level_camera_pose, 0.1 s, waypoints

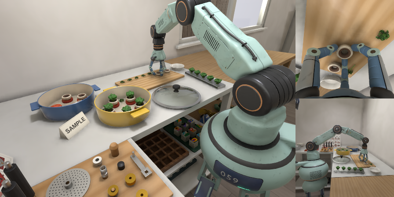R 55 360 993, 0 100 0, -58 0 81, 40, tips 0 -28 146, 24 14 146, -24 14 146. Base. Camera 395, -2 48 88, 100 4 0
R514590498500600500442500581040t500500500i500500500m500500500 B500500500

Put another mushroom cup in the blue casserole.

R511583496500600501442499581025t500505499i494496498m506497498
